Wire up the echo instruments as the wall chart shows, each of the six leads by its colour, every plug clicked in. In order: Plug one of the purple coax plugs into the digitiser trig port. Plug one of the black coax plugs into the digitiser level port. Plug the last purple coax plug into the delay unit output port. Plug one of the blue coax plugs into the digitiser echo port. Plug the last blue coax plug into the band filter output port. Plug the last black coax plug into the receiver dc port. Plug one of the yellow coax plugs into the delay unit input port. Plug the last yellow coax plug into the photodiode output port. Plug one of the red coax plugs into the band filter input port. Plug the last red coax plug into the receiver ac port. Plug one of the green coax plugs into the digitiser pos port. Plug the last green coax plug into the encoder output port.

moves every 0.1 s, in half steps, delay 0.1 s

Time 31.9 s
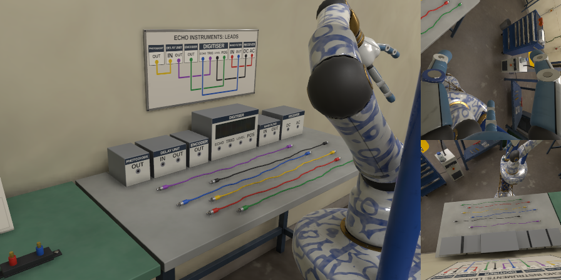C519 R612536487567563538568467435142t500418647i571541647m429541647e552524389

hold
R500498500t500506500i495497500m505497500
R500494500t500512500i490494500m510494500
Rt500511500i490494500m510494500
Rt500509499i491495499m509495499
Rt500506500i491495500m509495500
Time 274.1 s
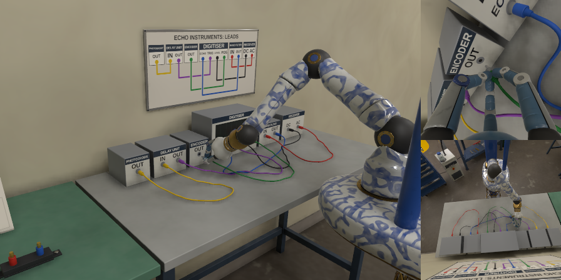C519 R501629575447559561539581456005t500494644i512504646m488504646e589533546

R496498504502502504500
R496496504504502504500
R496494506504502504500
R496496506
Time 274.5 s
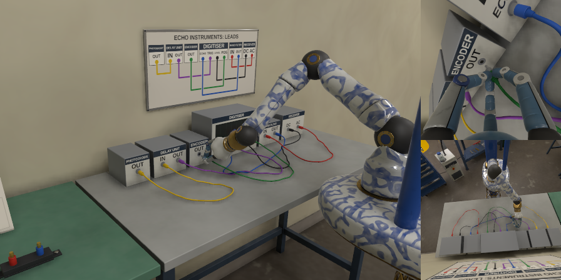C519 R500629576447556564536583457005t500494644i512504646m488504646e588534546

R494498506502500502500t500504498m523495487
R494500506
R494500506i476494486
R496498506
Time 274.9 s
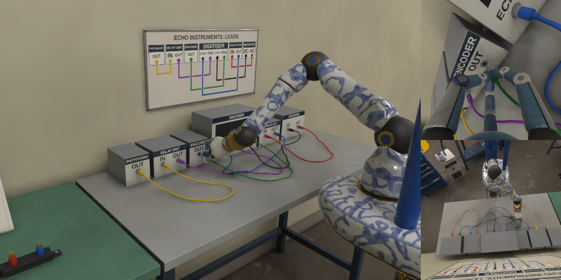C519 R499629577446555564535584458005t500494644i512504646m488504646e588535546

R496498506
R496500506
R494500504m523494486
R494500504i476494485
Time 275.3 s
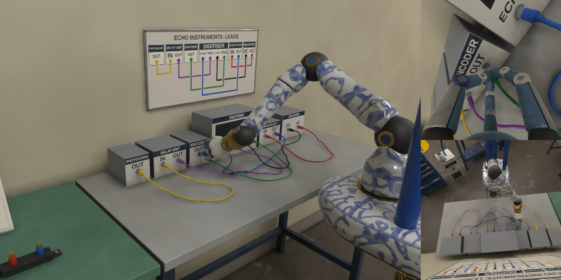C519 R498628579446555564535584458005t500494644i512504646m488504646e588536546

R496500506t500503498
hold
hold
Rt500503499
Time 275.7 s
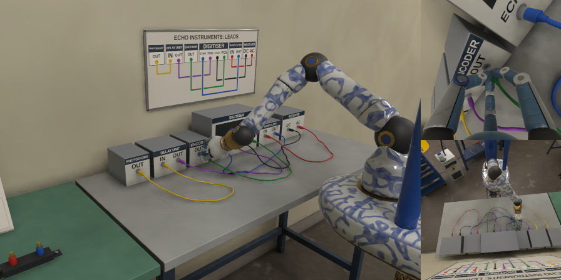C519 R498628579446555564535584458005t500494644i511505646m488504646e588536546

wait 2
R494500506
R492500510
R491500512
R491500514m524494486
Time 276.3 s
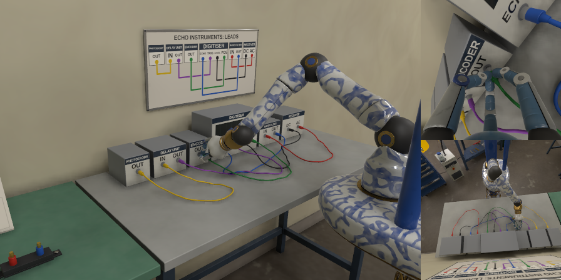C519 R497628580446555564535584458005t500494644i511505646m488505646e587536546

R489500517i476494485
R487500519
hold
hold
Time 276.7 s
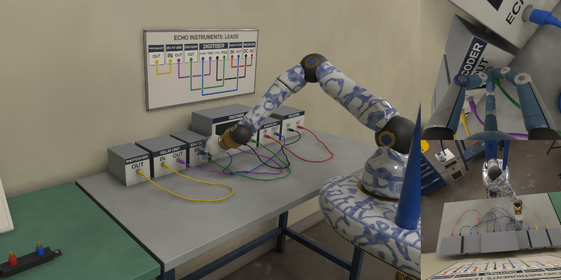C519 R496628581446555564535583458004t500495644i512506646m489506646e587537547

R496502506
R500502502
R504502500i475493485
R504502498m524494485
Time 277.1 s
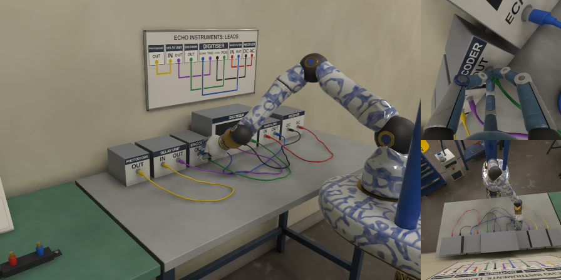C519 R496628581446555564535584458005t500494644i512505646m489505646e587537547

R504500498
hold
R502500498m524494485
hold
Rt500502499i481495490m518493490
Rt500501500i493499497m507499497
Rt500499500i500501500m500501500
Ri501501500m499501500
Rt500498500i501501500m499502500
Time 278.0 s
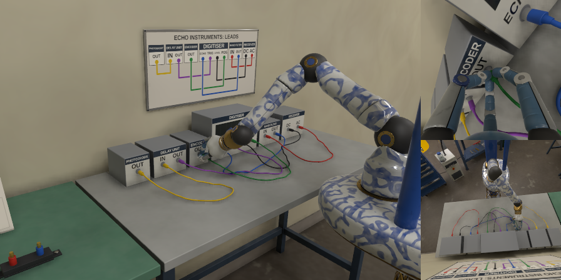C519 R496628580446555564535584458009t500492645i514505646m486505646e587537547

Rt500498500i501502500m499502500
Rt500497499i502502499m498502499
hold
Rt500499500m499501500
Rt500496502i500501501m501501501
R502498498t500492502i502503501m498503501
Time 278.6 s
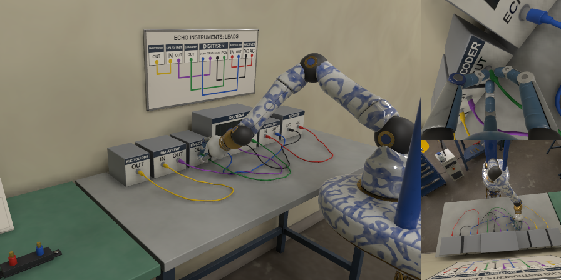C519 R497628580446555564535584458014t500489645i516507645m484507646e587537547

R510492490t500486502i507506501m493506501
R521484477t500483500i512508500m488508500
R530470465t500482500i515509500m485509500
R536454458t500487500m488507500
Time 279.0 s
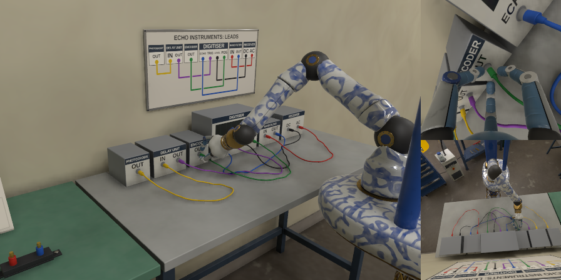C519 R500626577446554564535584458038t500473646i523513646m477513647e590532545

R548440456
R562430455t500497500i503502500
R574432463498500498500
R585438472496502496500
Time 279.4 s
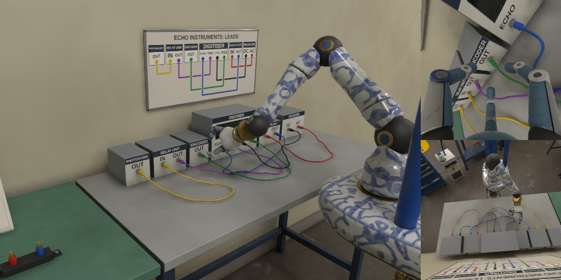C519 R511612567446554564535584458059t500462647i532518646m468519647e601516537

R589444480496502496500
R585450482496500496500
R573458485496500496500
R561466487
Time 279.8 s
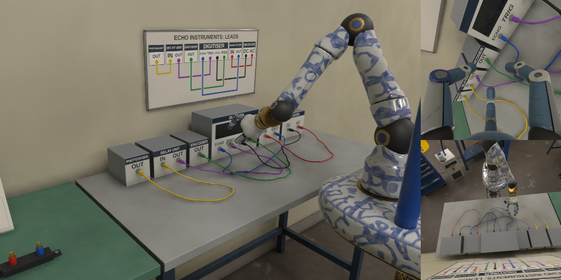C519 R530601562447557563537582456059t500462646i533519646m467519647e616501522

R546474492
R532482495498502498500
R518490497
hold
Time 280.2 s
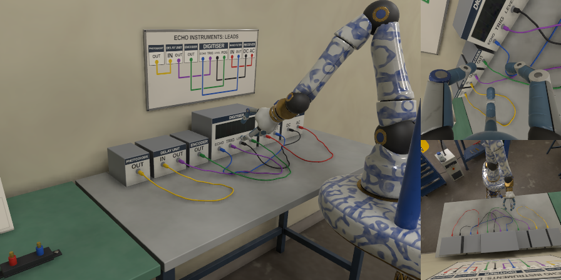C519 R539596560448558562537581455059t500462646i533519646m467519647e622496512

hold
hold
hold
hold
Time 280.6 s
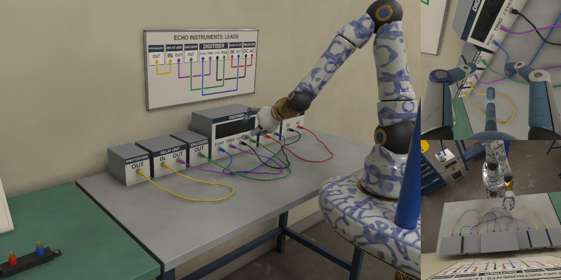C519 R539596560448559562537581455059t500462646i533519646m467519647e622496511

hold
hold
hold
hold
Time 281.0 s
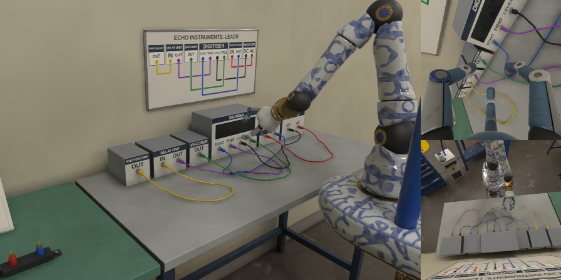C519 R539596560448559562537581455059t500462646i533519646m467519647e622496511

hold
hold
hold
hold
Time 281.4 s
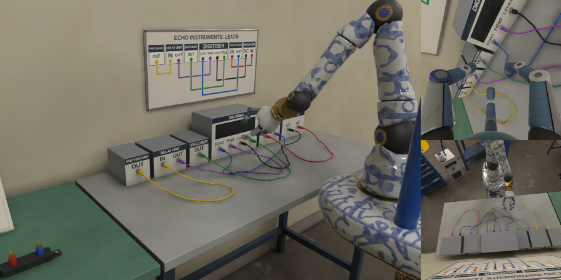C519 R539596560448559562537581455059t500462646i533519646m467519647e622496511

done
